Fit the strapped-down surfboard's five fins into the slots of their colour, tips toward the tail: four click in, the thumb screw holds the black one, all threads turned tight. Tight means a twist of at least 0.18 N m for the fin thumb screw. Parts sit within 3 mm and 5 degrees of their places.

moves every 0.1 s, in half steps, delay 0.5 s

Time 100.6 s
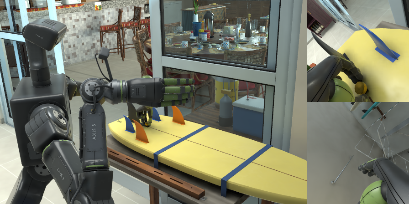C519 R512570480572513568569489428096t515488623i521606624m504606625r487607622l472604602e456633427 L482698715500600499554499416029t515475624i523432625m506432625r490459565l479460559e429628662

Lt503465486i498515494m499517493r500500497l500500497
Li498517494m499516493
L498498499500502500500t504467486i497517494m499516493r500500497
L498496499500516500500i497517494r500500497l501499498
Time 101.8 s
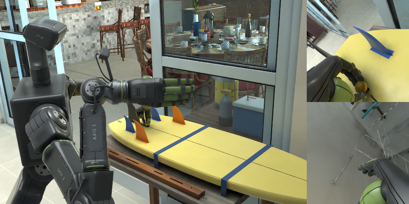C519 R512570480572513568569489428096t515488623i521606624m504606625r487607622l472604602e456633427 L482698714500600500536500407018t516470624i524437625m506438625r490459560l479459555e421627666

L499496497501544498500t504458478i497523490m498520489l500499499
L500496496501540498500t504465484i494517494m496517492r500499499e475482510
L498496499500538500500t504468486i493514494m499516492
L498496499500538500500i493514495
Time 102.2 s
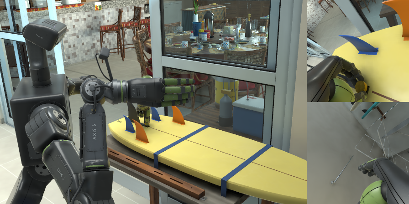C519 R512570480572513568569489428096t515488623i521606624m504606625r487607622l472604602e456633427 L482698714500600500498500400018t516470624i523437625m506438625r490459557l479459552e410624670

L496496498500538500500t505466485i496517493m500518491
L498498499500538500500t504464483i496519493
L499498497500538500500t503467485i496518493m499517491
L498496499500536500500t503466485
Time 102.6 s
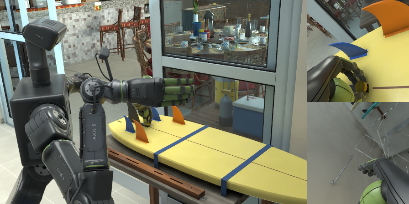C519 R512570480572513568569489428096t515488623i521606624m504606625r487607622l472604602e456633427 L482698714500600501466501406016t515469624i528440624m506438625r490458556l478458551e404621673

L498498499500536500500t503464483i497520492m500518491
L497498496500538500500t503462481i497521491m500519490
L497498496500538500500
L498498499501538503500t503461480i497523490m501520489
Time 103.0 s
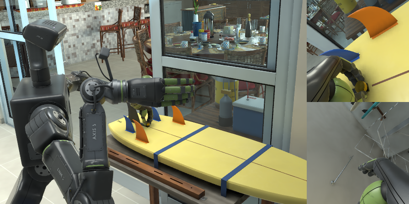C519 R512570480573513568569489428096t515488623i521606624m504606625r487607622l472604602e456632427 L482698714500600500441500419017t517470624i524437625m505438625r490457556l478458551e400619674

L498496499501538503500t503459478i497524490m502520489
L498496499502540501500t503458477m502520489
L499496497500540500500t503457476i495524489m501521488
L499496493500540500500i493523490
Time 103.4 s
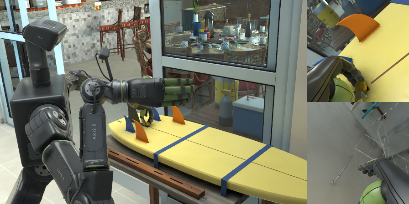C519 R512570480572513568569489428096t515488623i521606624m504606625r487607622l472604602e456633427 L482698714500600500421500438017t517469624i523437625m504439625r490457556l478458551e398618674

L499496493500538500500t505459478i493520491m494522489
L499496497500538500500t505466485i493516494m498519491
L499496497500536500500t507467485
L497496496500524500500i493515494m495519491
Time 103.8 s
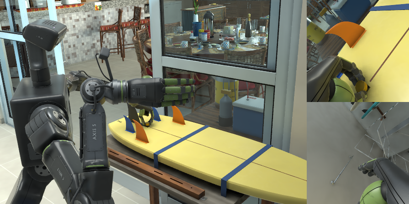C519 R512570481572514568569489428096t515488623i521606624m504606625r487607622l472604602e456633427 L482698715500600501408500462017t517470624i527438625m509438625r490457556l478458551e398619674

L498496499t508466485
Lt508462481i496520491m499521489
Lt509458478i496522490m500523488
Lt508458477
